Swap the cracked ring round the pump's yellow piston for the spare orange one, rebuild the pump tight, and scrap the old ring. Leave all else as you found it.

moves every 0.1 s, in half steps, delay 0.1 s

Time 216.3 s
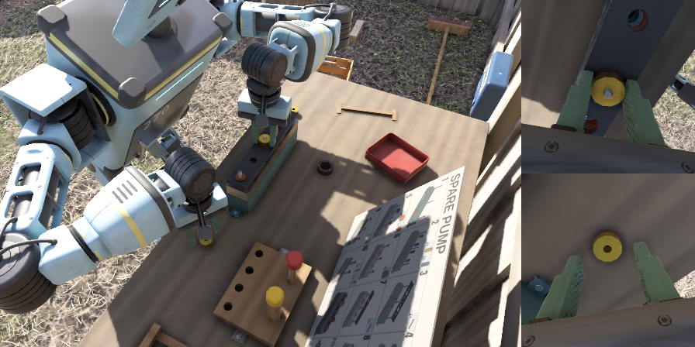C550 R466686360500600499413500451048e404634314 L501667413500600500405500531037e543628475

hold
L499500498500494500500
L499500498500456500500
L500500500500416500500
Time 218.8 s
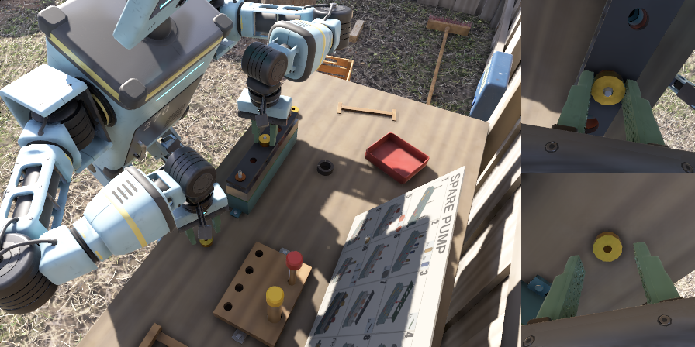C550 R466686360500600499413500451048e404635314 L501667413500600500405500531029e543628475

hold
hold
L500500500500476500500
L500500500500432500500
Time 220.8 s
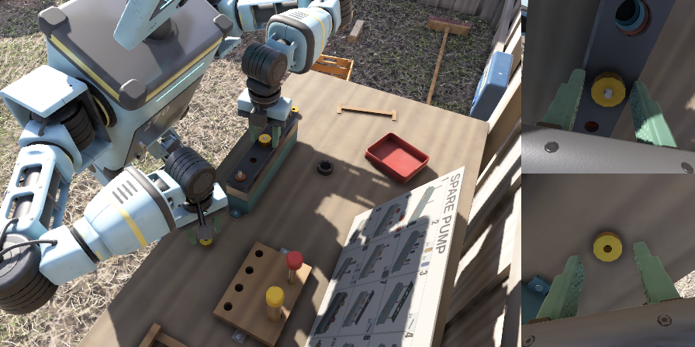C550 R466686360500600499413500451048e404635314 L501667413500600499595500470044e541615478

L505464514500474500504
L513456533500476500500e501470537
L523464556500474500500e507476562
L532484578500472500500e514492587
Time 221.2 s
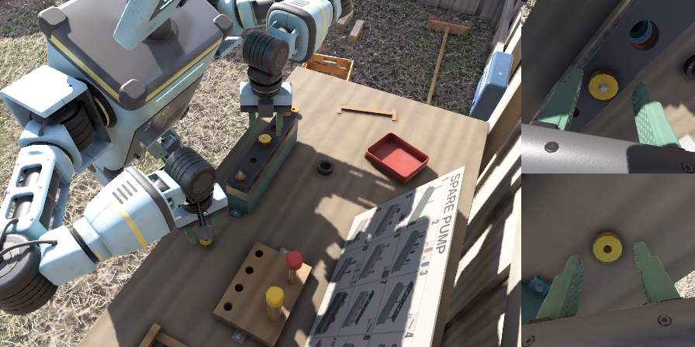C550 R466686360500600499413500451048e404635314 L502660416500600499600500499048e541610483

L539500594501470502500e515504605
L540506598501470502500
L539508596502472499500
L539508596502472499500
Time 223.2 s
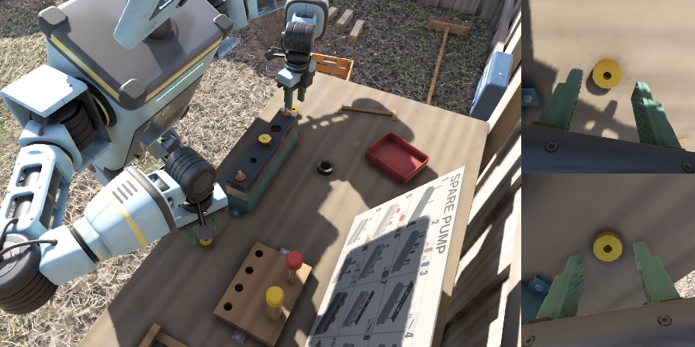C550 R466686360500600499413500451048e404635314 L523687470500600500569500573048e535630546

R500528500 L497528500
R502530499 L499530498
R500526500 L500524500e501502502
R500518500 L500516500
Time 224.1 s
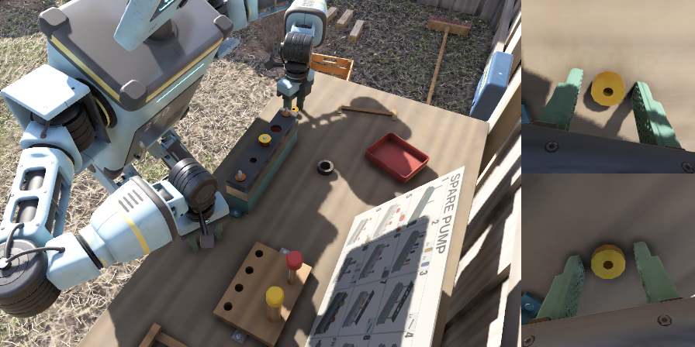C550 R466693360500600499413500451048e404639314 L523694470500600500569500572048e536632546

R500500500500500500460 L500500500500500500460
R500500500500500500469 L500500500500500500466
hold
hold
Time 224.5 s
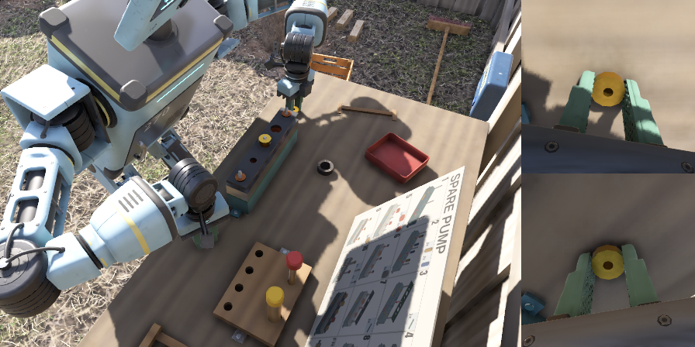C550 R466693360500600499413500451027e404639314 L523694470500600501569500573027e536632546

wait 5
R500490500500494500500 L500486500499494498500
R500476500500488500500 L500466500500488500500
R500454500500478500500 L500438500500478500500
R500436500500470500500e500466500 L500418500500468500500
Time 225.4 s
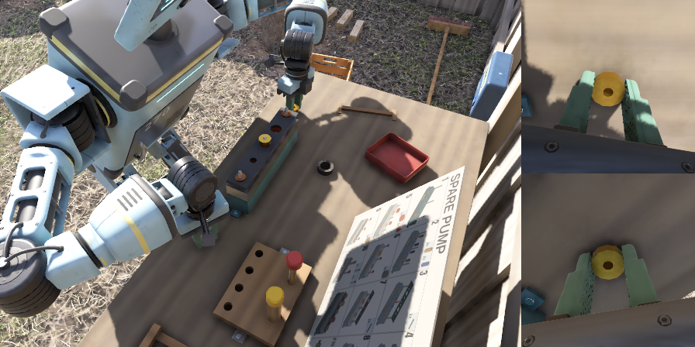C550 R466691360500600499415500447027e404638314 L523691470500600500566500575027e536631546

R500426500500466500500e500462500 L498408494500464500500
R501424502500466500500e503464500 L496410485501462502500
R506430508500464500500 L490426460501462502500
R516436518500464500500 L484440437500462500500
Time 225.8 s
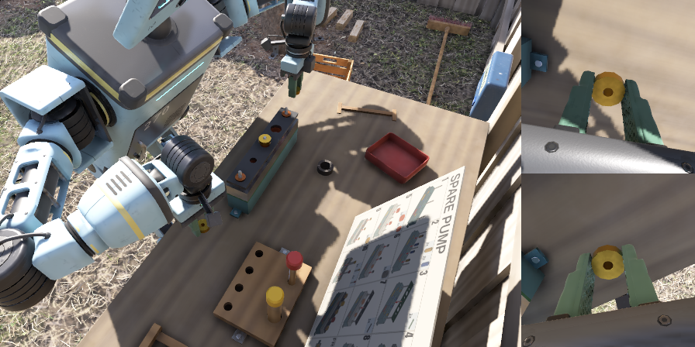C550 R466676360501600499430500429027e404631314 L523672469500600500545500589027e536624544

R527450532500464500500 L479452420502464499500
R534460544500464500500 L477456414500464500500e521448403
R540466552500464500500 L477460414500464500500e512446407
R541468557500464500500 L479466423500464500500
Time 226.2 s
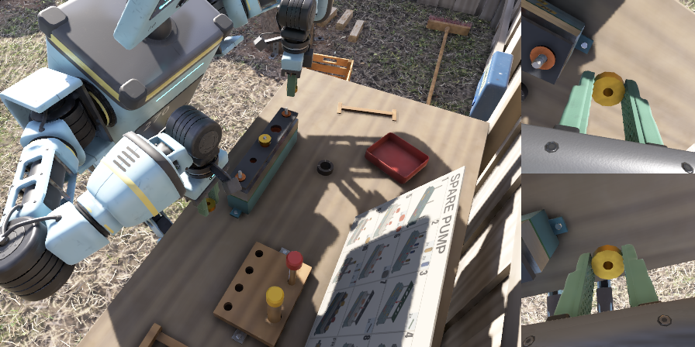C550 R471665366501600499452500412027e414625316 L519661453500600500519500598027e541613526

R542468558500464500500 L483484442500470500500
R543470556500464500500e567474532 L489502463497476500500
R540474552500466500500 L495514484497484500500
R535480546500468500500 L499516496500490500500
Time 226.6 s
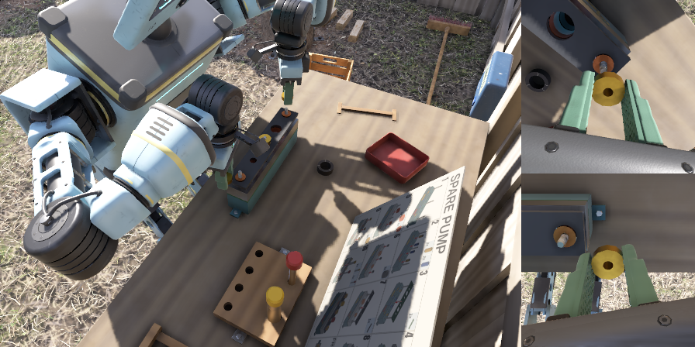C550 R480658379500600499477499403027e430621323 L515657440500600500496500600027e542607512

R526496533502472499500 L499512498
R515512519502478499500
R506518508500486500500
R502514503500492500500
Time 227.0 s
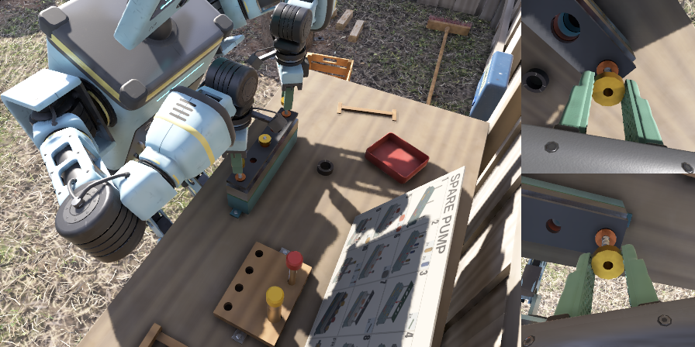C550 R485657386500600499498499400027e438620327 L515659439500600500492500600027e542608511

R500508500500496500500
hold
hold
hold
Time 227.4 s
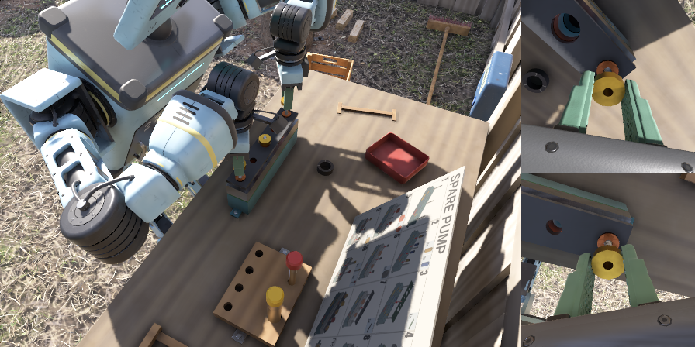C550 R486659386500600499502499400027e439621327 L515659439500600500492500600027e542608511

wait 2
R501508502 L501508502
R501518502 L501518502
R500522500 L501524502497500500500
R500522500 L500522500
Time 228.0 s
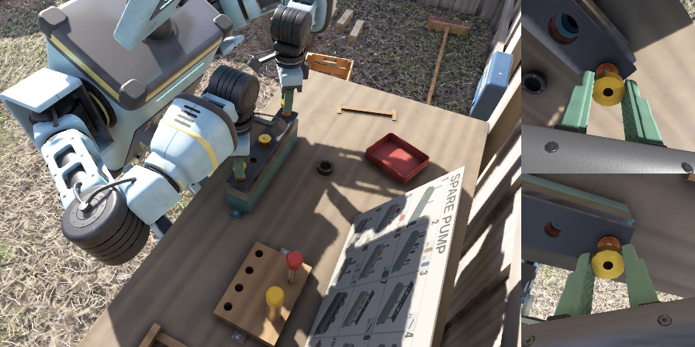C550 R486661387500600499502499400027e439622327 L515662439500600500492500600027e543609511

R498520501 L500520500500500500500
R500516500 L502516499
R500510500 L500510500
hold
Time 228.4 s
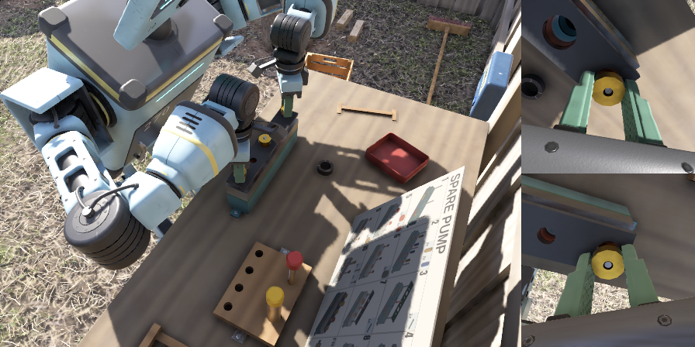C550 R486665386500600499502499400027e439625327 L515665439500600500492500600027e543611511

hold
R500504500500544500500e497490500 L500502500500544500500
R500504500500590500500 L500502500500592500500
R500504500500612500500 L500502500500612500500e506514501
R500504500500614500500 L500502500500612500500
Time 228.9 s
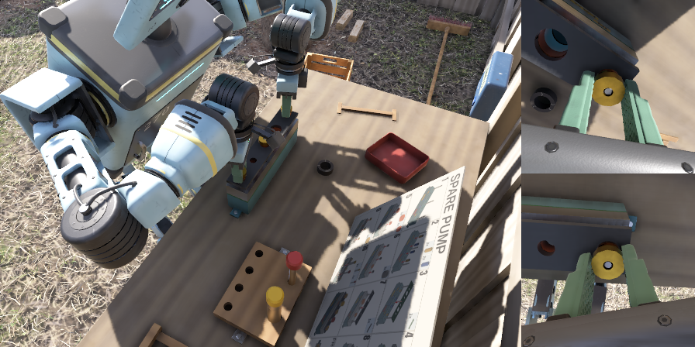C550 R486665386501600499471499404027e438623327 L515665439500600500523500597027e544613511

R501504502500614500500e496482501 L500502500499614498500
R501502502500614500500 L500502500500614500500
R500502500500614500500 L500502500500612500500
R500502500500614500500e496480501 L500502500500612500500e504516502
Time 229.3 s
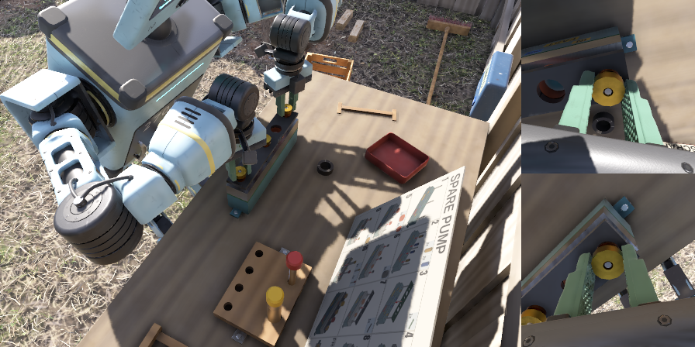C550 R486665386501600499410500457027e437620327 L515666439500600500588500548027e545616510

R500502500500612500500 L500502500500614500500
R500502500500612500500 L501500502500614500500
R500502500500612500500e495478504 L503500500500612500500e503514500
R500502500500612500500 L502500499500612500500
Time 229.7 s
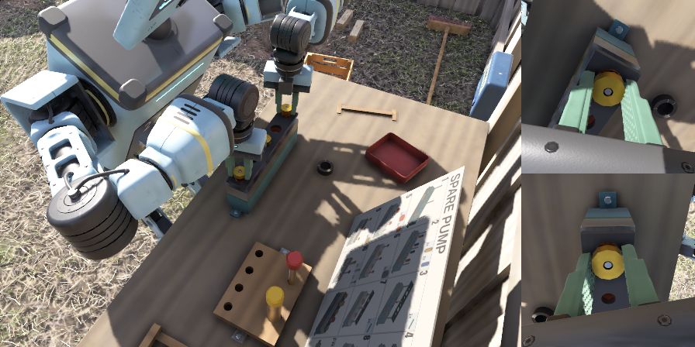C550 R486665386501600499407501538027e436616327 L515666439500600500595500468027e546620509

R500502500500612500500 L502500499500612500500
R500502500500614500500e496480505 L502500499500612500500
R500502500500614500500 L502500499499612498500
R500502500500612500500e495476506 L502500499499612498500e502512499
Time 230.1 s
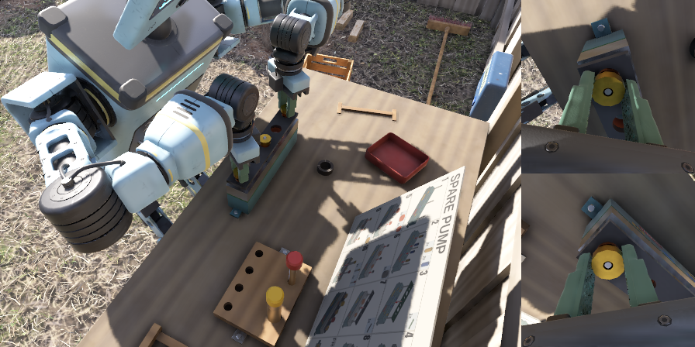C550 R486665386501600499465501594027e435611328 L515666439500600500541500409027e547623508

R500502500500612500500 L502500499500612500500
R500502500500612500500 L502500499500612500500
R500502500501612502500e496476508 L502500499500612500500e504512499
R500502500500612500500 L502500499500614500500
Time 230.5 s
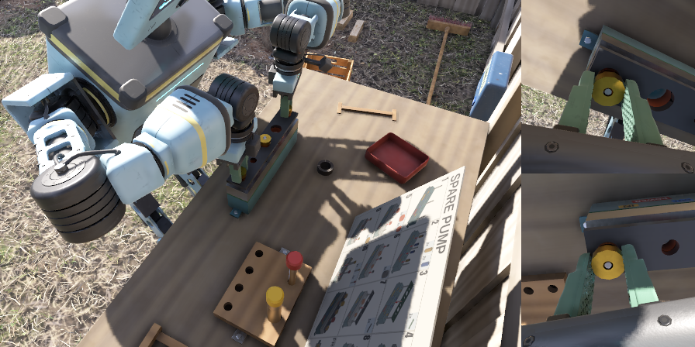C550 R486665386501600499545500589027e434607329 L515666439500600500461500408027e547627507

R500502500500612500500 L502500499500614500500
R500502500500612500500e496474511 L502500499500612500500e502512499
R500502500500614500500 L502500499499612498500
R500502500500606500500 L502500499499604498500
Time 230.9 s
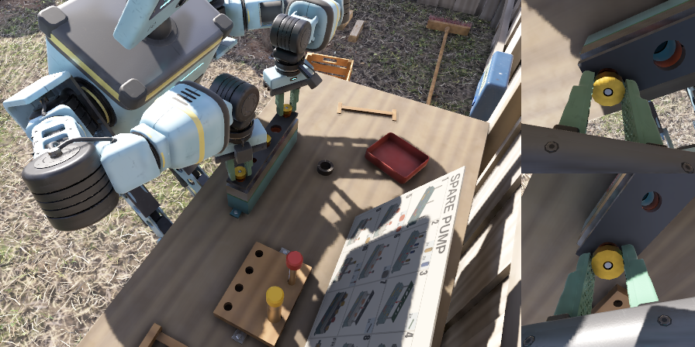C550 R486665386501600499596499527027e433601331 L515666440500600500406500467027e547630507

R500502500500566500500 L502500499500566500500
R500502500500524500500 L502498499500526500500
hold
hold
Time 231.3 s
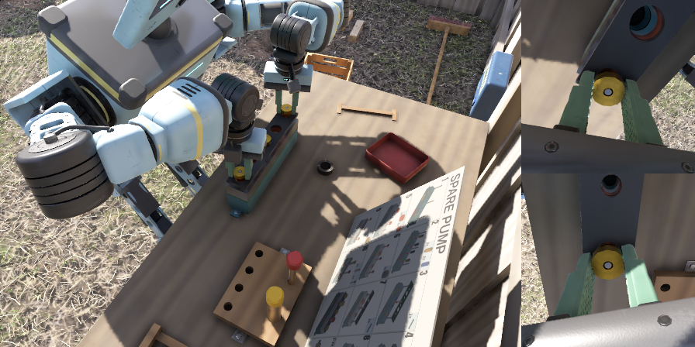C550 R486665386501600499597499477027e432598332 L515666440500600500401500517027e548632506

R500502500500500500511 L502500499500498500511
hold
hold
hold
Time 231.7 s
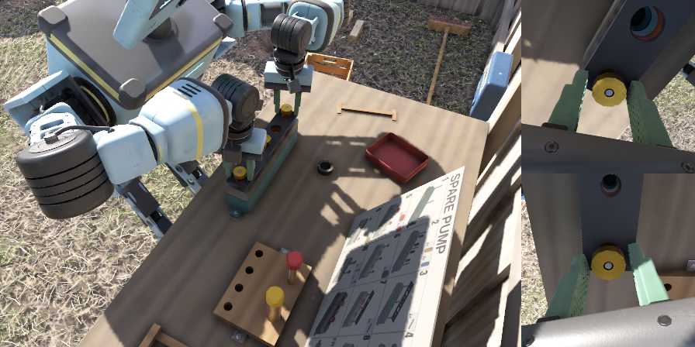C550 R486666386501600499597499476038e432598332 L515666439500600500401500517038e548632506

R501498502500492500500 L498500501500492500500
R501498502500452500500e500508497 L500500500500454500500e496482508
R500500500500410500500 L500500500500412500500e498460517
R499500498500390500500 L500500500500390500500
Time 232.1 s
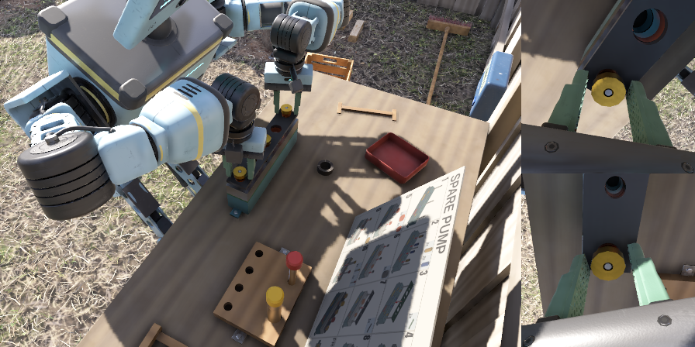C550 R486665387501600499600499490038e433599332 L515666439500600500400500503038e547630506

R500500500500388500500 L500498500500386500500e498474507
R500502500500388500500 L500502500500386500500
R500500500500386500500e504524492 L500500500498386501500
R500500500500386500500 L498500501498386501500
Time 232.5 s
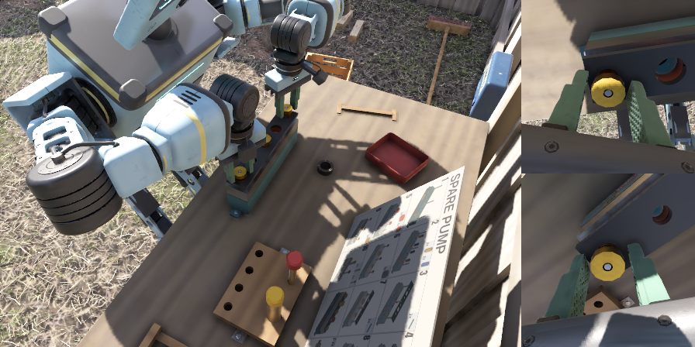C550 R486665387501600499575500566038e434605330 L515666439500600500430500429038e547624508

R500500500500386500500 L500498500500388500500e496478505
R500500500500386500500 L500500500500388500500
R500500500500386500500 L500500500500386500500
R500502500500388500500e505518496 L500502500501386502500e496486505
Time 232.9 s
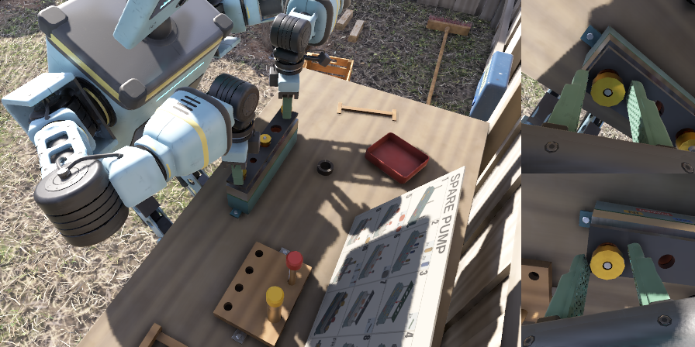C550 R486665386501600499501501600038e435609328 L515666439500600499505499400038e546621509

R500500500500388500500 L500500500500386500500
R500500500500386500500 L500498500500386500500
R500500500500386500500e505518496 L500498500500386500500e496482505
R500500500500386500500 L500500500500386500500
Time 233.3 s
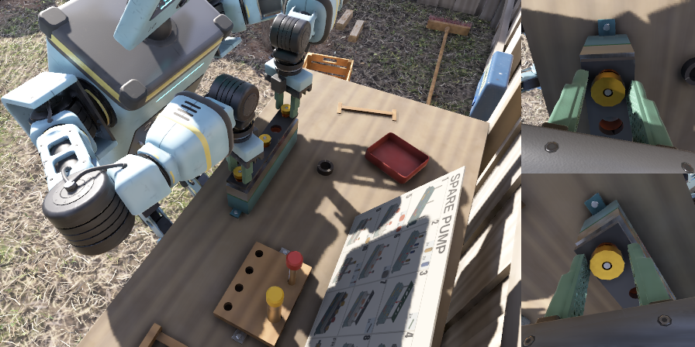C550 R486665387501600499426501568038e436614328 L515666439500600500578500437038e545618510

R500498500500386500500 L500500500500388500500e495478506
R500502500500388500500 L500502500500390500500
R500500500500390500500e504516499 L500500500500390500500e499494506
R500500500500390500500 L500500500500390500500
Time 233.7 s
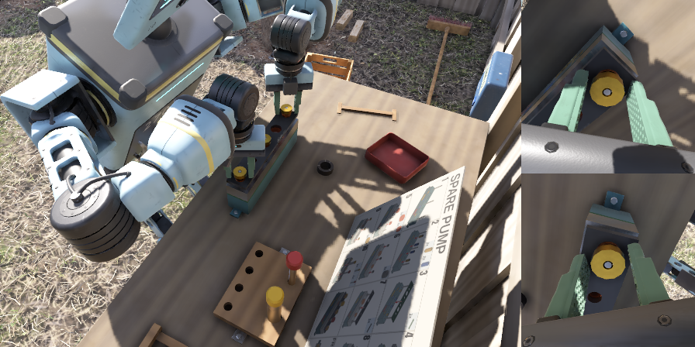C550 R486665386501600499400501491038e437619327 L515666439500600500599500515038e544614510

R500500500500388500500 L501500502500388500500
R500500500500388500500e507514502 L500500500500386500500
R500500500500386500500 L500500500500386500500
R500500500500386500500 L500500500500386500500e492476503
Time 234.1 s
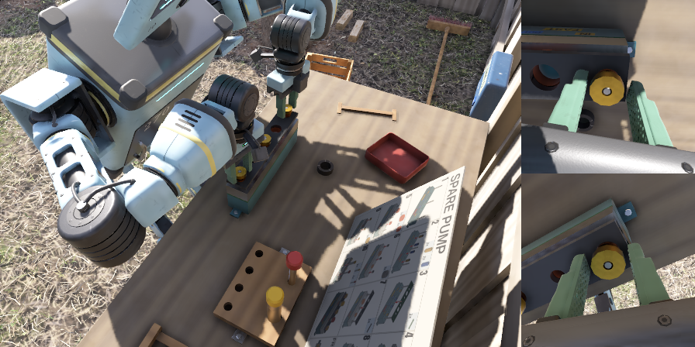C550 R486665386501600499438500421038e438622327 L515666439500600500556500583038e544612511

R500500500500386500500 L500500500500386500500
R500500500500386500500e507514502 L498500501500386500500
R500500500500392500500 L498500501500392500500e492480503
R500500500500428500500 L500498500500430500500
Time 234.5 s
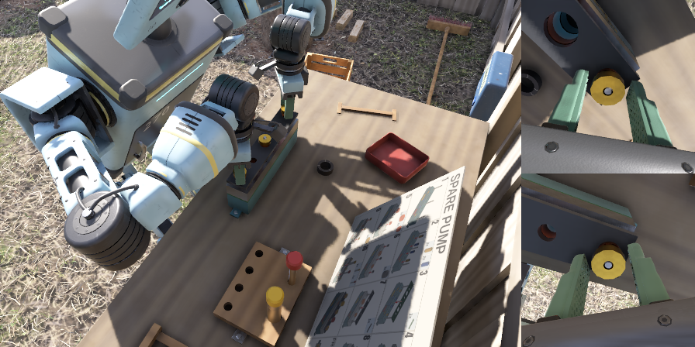C550 R486665386501600500518499402038e439626327 L515666440500600500476500597038e542608512

R500498500499472498500 L502498499500472500500
L500504500
hold
R500500500500500500462 L500500500500500500462
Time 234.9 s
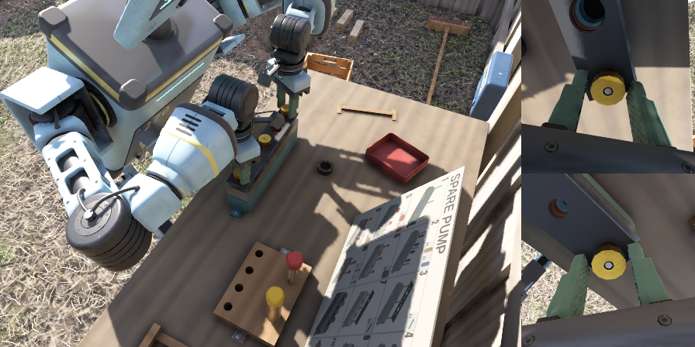C550 R486665386501600499548499412038e439626327 L515666439500600500446500584038e542606512

hold
L500500500
hold
hold
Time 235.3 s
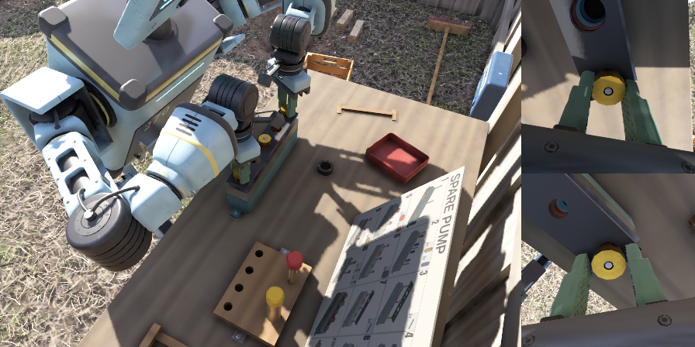C550 R486665386501600499548499412028e439626327 L515666439500600500446500584027e542606512

hold
R500500500500506500500 L500500500500506500500
R500500500500542500500 L500500500500542500500
R500500500500586500500 L500500500500586500500
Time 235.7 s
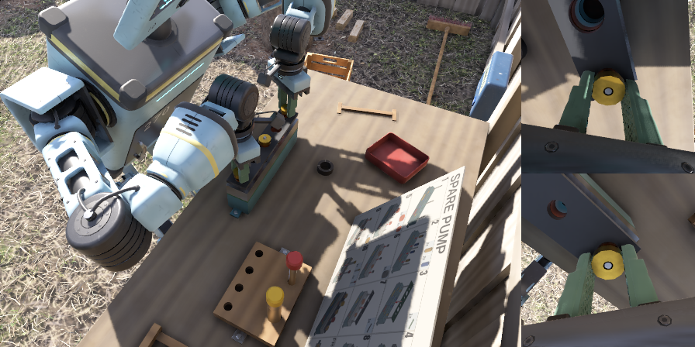C550 R486665386501600499543499410027e439626327 L515666439500600500451500587027e542606512

R500500500500608500500 L500500500500608500500e506516498
R500500500500614500500 L498500501500614500500
R500500500500614500500e496482498 L498500501500614500500
R500500500500614500500 L498500501500614500500
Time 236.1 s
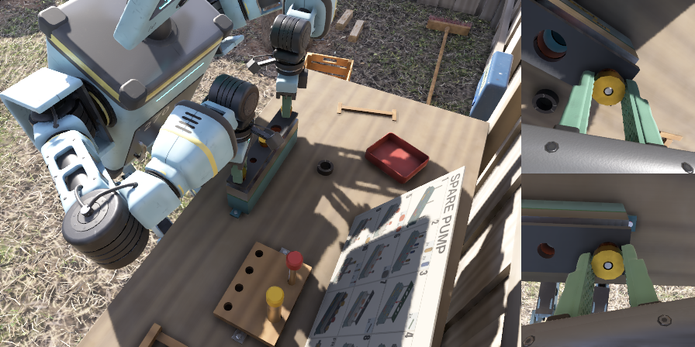C550 R486665386501600499467499406027e439624327 L515666439500600500527500596027e543609511

R500500500500614500500e492478499 L498500501500614500500
R500500500500614500500 L500500503500614500500e504518499
R500500500500614500500 L500500503500614500500
R500500500500614500500 L500500503500614500500
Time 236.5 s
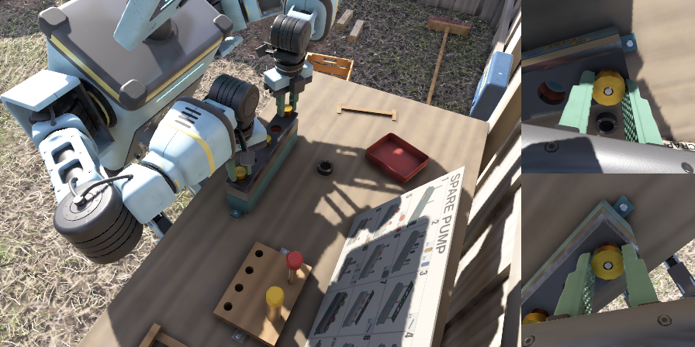C550 R486665386501600499408500461027e437619327 L515666439500600500589500545027e544614510

R500500500500614500500 L500500503500614500500e503514498
R500500500500614500500 L500500503500614500500
R500500500500614500500 L501500502500614500500
R500500500500614500500e494478502 L501500502500614500500e503516500
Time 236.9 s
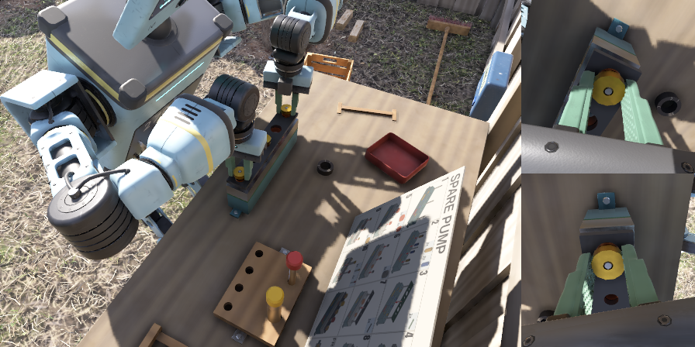C550 R486665386501600499410501543027e437616327 L515666439500600500593500463027e545617510

R500500500500612500500 L501500502500612500500
R500500500500612500500 L501500502500612500500
R500500500500614500500e494476505 L501498502500614500500e503516500
R500500500500614500500 L503498500499614498500
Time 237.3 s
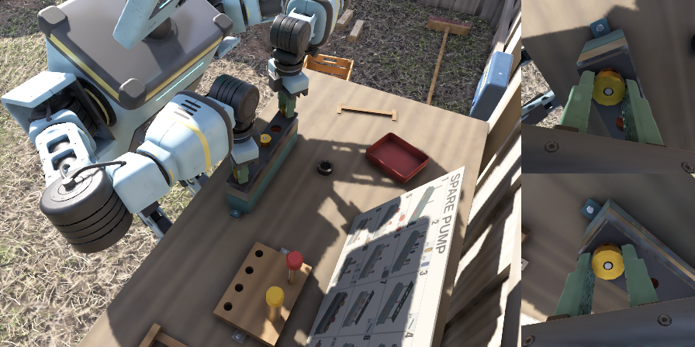C550 R486665386501600499470501596027e436612328 L515666439500600500536500407027e546621509

R500500500500614500500 L503498500499614498500
R500500500500614500500 L503498500500614500500e503514498
R500500500500614500500 L503498500500614500500
R500500500500614500500e496472511 L503498500499614498500e503512498
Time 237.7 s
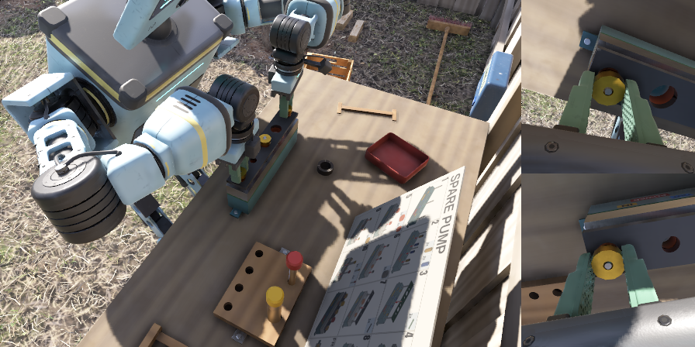C550 R486665386501600499551500586027e434607329 L515666440500600500454500411027e547625508

R500500500500614500500 L502498499499614498500
R500500500500614500500 L502498499500614500500e503510500
R500500500500614500500 L502498499500614500500
R500500500500608500500e494470512 L502498499499608498500
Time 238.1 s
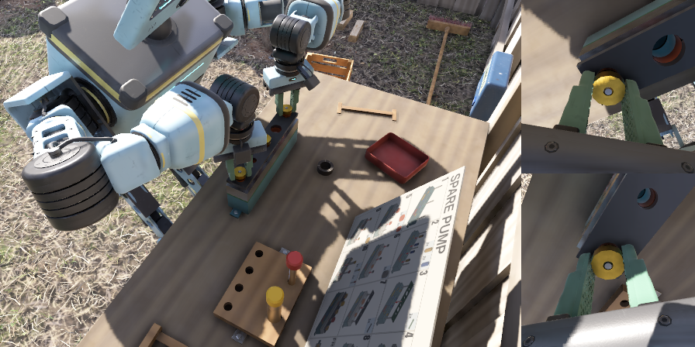C550 R486665386501600499598499519027e433602331 L515666440500600500403500475027e547628507

R500500500500572500500 L502498499498570501500
L502498499500528500500
hold
R500500500500500500500
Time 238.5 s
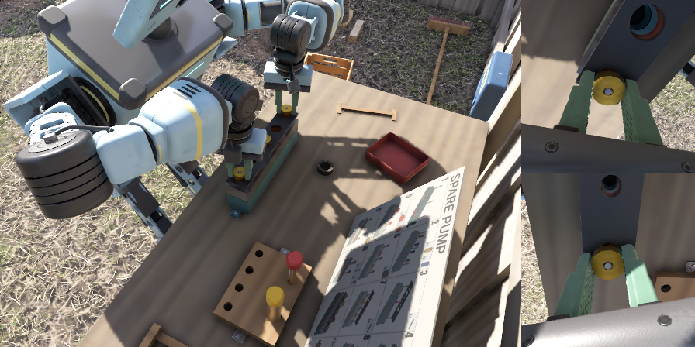C550 R486666386501600499597499477027e432598332 L515666440500600500401500517027e547630507

R500500500500500500511 L502498499500500500511
hold
hold
hold
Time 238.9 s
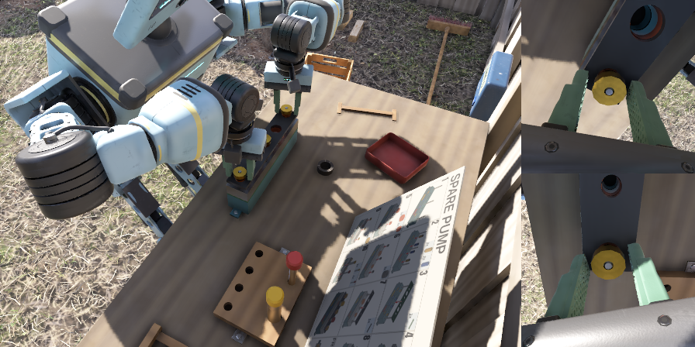C550 R486666386501600499597499477038e432598332 L515666439500600500402500517038e547630507

R500500500500496500500 L500500500500494500500
R500500500500458500500 L500500500500456500500
R500500500500414500500 L500502500500414500500
R500500500500392500500 L500502500500392500500e499482508
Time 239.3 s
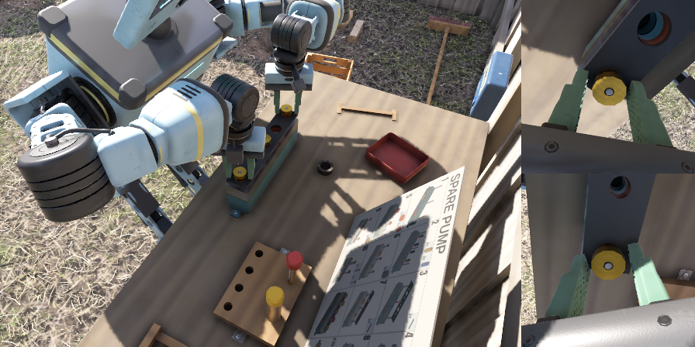C550 R486665386501600499600499498038e432599332 L515666440500600500400500496038e547629507

R500500500500388500500 L500500500500388500500
R500500500500386500500e505520494 L498498501500386500500
R500500500500386500500 L497500500500386500500
R500500500500386500500 L500500500498386501500
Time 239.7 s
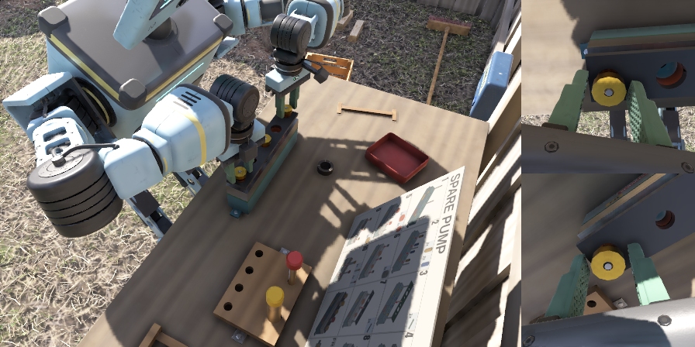C550 R486665386501600499569500572038e434605330 L515666440500600500436500423038e547626508

R500500500500386500500 L500500500498386501500e496484508
R500500500500388500500 L500500500500386500500
R500500500500388500500e504518495 L500500500500388500500
R500502500500386500500 L500500500501388502500
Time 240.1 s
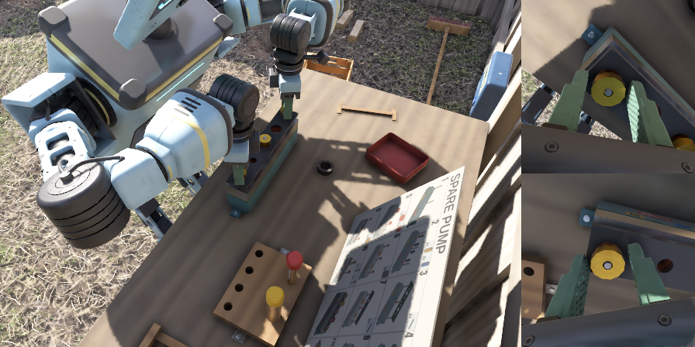C550 R486665386500600499493501600038e435610328 L515666439500600500514499401038e546623509

R500500500500386500500 L500500500500386500500e498482507
R500500500500386500500 L500500500500386500500
R500500500500386500500e502514496 L500500500500386500500
R500500500500386500500 L500500500498386501500
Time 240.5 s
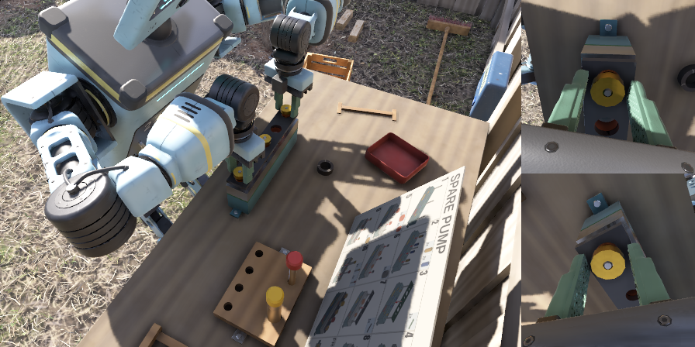C550 R486665386501600499421501561038e436615328 L515666440500600500583500444038e546619509

R500500500500386500500 L500500500500386500500e495476506
R500500500500386500500 L500500500500386500500
R500500500500386500500 L499498498500386500500
R500500500500386500500e504516499 L498500501500386500500
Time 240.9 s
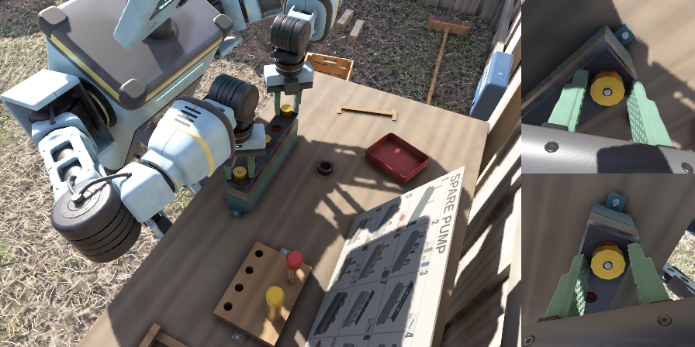C550 R486665386501600499402501482038e437618327 L515666439500600499597500524038e545615510

R500500500500388500500 L500500500500386500500
R500500500500388500500 L500500500500388500500e494480502
R500502500500386500500 L500500500500388500500
R500500500500386500500e507516502 L500500500500386500500
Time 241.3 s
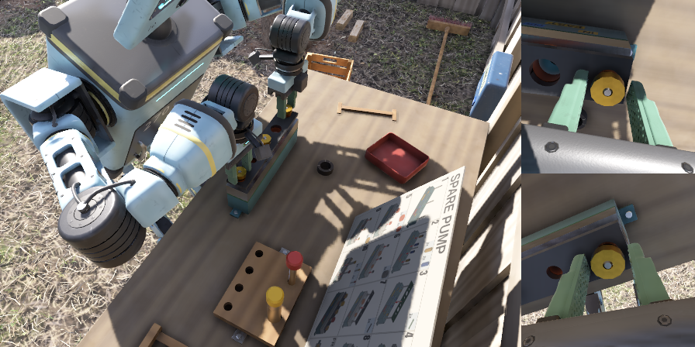C550 R486665386501600499447500415038e438622327 L515666439500600499547500588038e544612511

R500500500500386500500 L500500500500386500500e492478503
R500500500500386500500 L500500500500386500500
R500500500498392501500e507510502 L500500500500392500500
R500500500500428500500 L500500500500428500500
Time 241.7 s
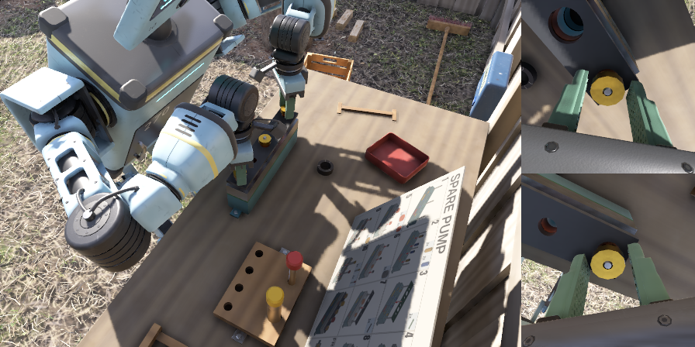C550 R486665386501600500527499404038e439626327 L515666439500600500466501594038e542608511

R500500500500472500500
L500498500500496500500
hold
hold
hold
